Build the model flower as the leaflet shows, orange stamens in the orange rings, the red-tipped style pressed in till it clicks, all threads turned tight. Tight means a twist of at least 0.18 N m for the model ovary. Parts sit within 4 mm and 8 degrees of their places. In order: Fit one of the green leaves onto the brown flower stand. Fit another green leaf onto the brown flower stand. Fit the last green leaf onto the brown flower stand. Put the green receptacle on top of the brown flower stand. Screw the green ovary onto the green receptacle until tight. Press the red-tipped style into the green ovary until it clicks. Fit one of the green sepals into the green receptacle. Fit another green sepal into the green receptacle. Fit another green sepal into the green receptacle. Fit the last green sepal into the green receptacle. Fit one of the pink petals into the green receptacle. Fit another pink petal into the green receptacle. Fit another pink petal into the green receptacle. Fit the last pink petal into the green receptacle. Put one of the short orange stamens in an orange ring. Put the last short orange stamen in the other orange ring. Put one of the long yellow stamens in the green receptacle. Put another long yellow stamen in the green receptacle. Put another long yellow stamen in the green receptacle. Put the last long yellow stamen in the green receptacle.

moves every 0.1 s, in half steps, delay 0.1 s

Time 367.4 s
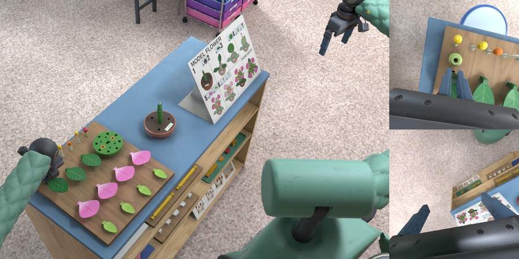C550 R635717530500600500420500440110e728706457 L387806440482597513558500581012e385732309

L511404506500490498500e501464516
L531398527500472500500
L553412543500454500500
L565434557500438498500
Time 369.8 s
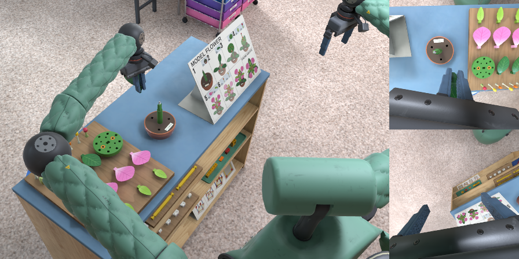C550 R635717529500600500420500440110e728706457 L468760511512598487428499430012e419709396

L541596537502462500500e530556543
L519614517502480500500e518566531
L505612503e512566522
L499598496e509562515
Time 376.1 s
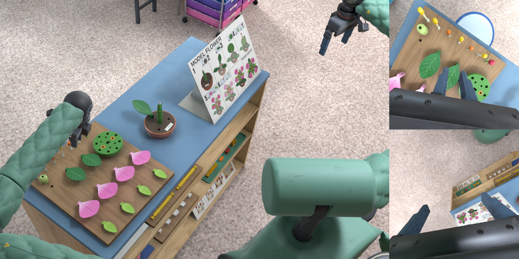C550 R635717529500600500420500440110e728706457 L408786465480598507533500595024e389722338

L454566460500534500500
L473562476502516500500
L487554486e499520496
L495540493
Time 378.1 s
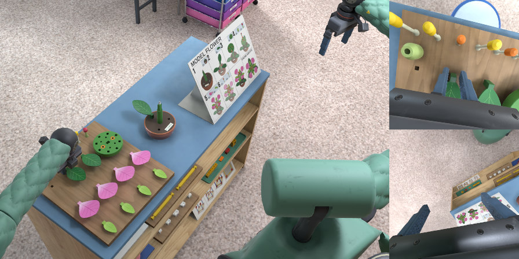C550 R635717530500600500420500440110e728706457 L398814456482598512558500581014e386735327

L500498498
L500496498
L500490498
L500482498
L500474498
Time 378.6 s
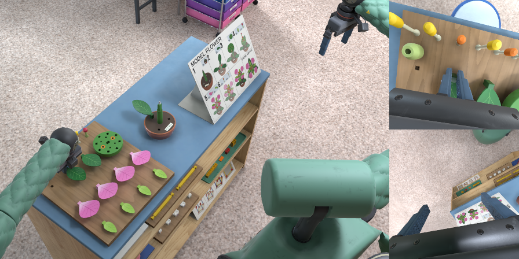C550 R634717530500600500420500440110e728706457 L398814456482598512558500581012e386735327

L500470498
L500456498
L500438498e501472506
L504414501500502500500
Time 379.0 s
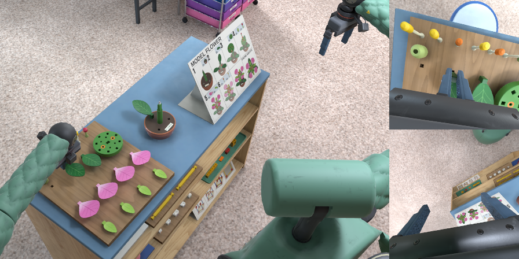C550 R635717530500600500420500440110e728706457 L398806456482598513558500581012e386732326

L515398505500504500500
L541396523500512500500
L568410541498522498500e510464557
L589428555498528498500e516464576
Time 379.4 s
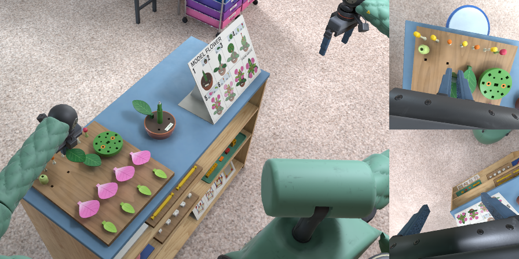C550 R635716529500600500420500440110e728706457 L404786460483598514564500577012e387724327

Re494510513 L600444559498534498500
L604452560500536498500
L602450559500536498500
L602452559500536498500
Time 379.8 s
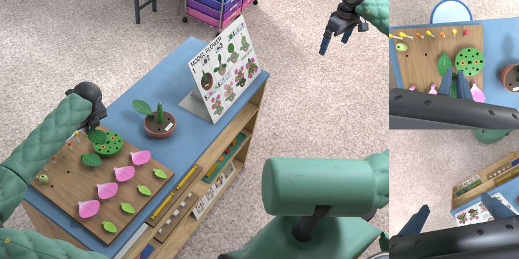C550 R635717530500600500420500440110e728706457 L426774474488598516581501559012e390717343

L602450559500536498500e533482592
L604450560500538498500e540476596
L604452558498538500500
L604454560498538500500
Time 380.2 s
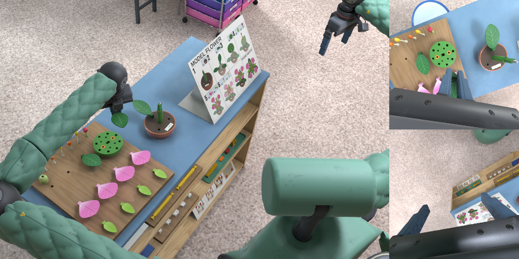C550 R635717530500600500420500440110e728706457 L448764487493598517594501534012e396712360

L602460561500534498500e552490596
L602490559500534498500e554500594
L597522556500532500500e553518592
L579564545500526500500e545542579
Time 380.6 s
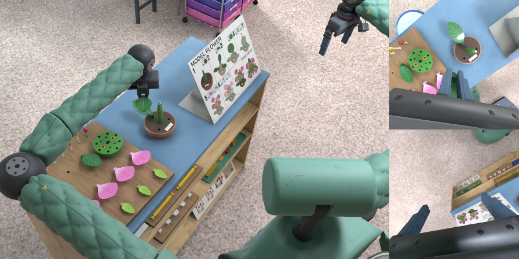C550 R635717530500600500420500440110e728706457 L471759501498599517600501508012e407709380

L554594531502518500500e530554555
L529614513
L506610501502502500500
L499602496
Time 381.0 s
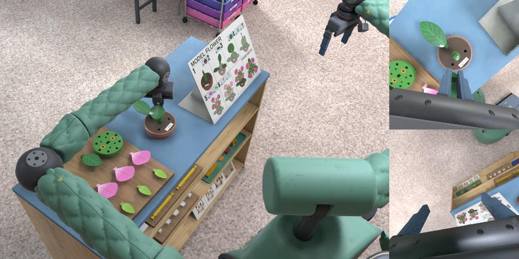C550 R634717530500600500420500440110e728706457 L481780507500598517600501497012e413718391

L499580496500500500500e509546517
L501558496e508530513
L502542498
L499530496
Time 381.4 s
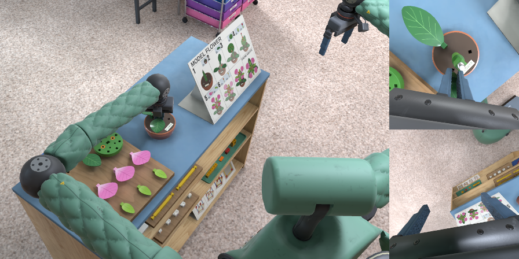C550 R635717529500600500420500440110e728705456 L481797507500599517600501496012e413728392

L498514498
L498506498
hold
L499496496
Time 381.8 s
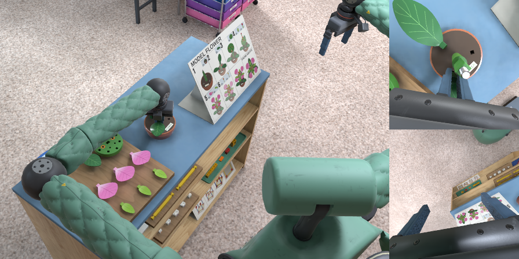C550 R635717530500600500420500440110e728706457 L481801507500599517600501496012e413731392

hold
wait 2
L499504496
L501512496500500498500
L501514496
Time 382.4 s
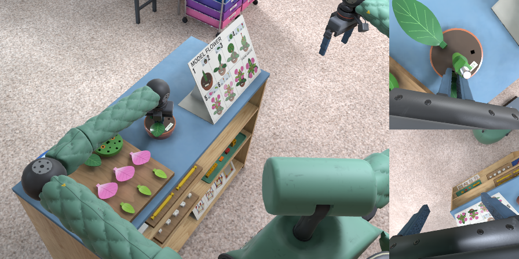C550 R635717530500600500420500440110e728706457 L481802507500599517600501496012e413731392

L499512496
L499512496
L500514498
L500512498
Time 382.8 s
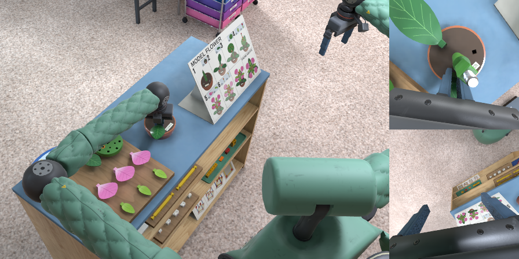C550 R635717530500600500420500440110e728706457 L481806507501599517600500496012e412733392

L500508498
L499504496
L499500496502502500500
hold
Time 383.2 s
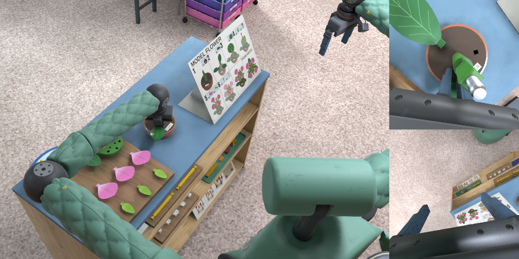C550 R635717530500600500420500440110e728706457 L481808507501599517600500496012e413735392

hold
hold
L500500498500500500510
L500498498500500500507
hold
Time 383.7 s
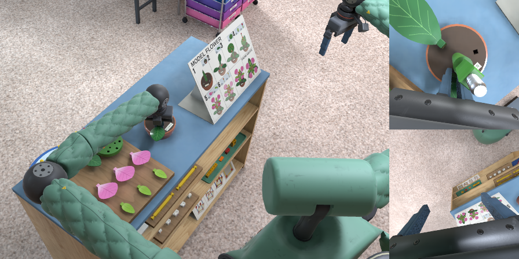C550 R635717529500600500420500440110e728706457 L481808507501598517600500496016e412735392

hold
L502492498
L502484498
L500472498
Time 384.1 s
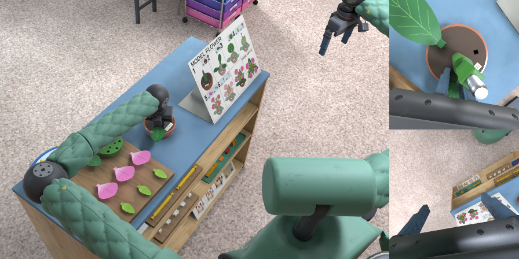C550 R635717530500600500420500440110e728706457 L481808507501598517600500496019e412735392

L499456496e506478509
L499434496
L499410496
L500394498500500500505
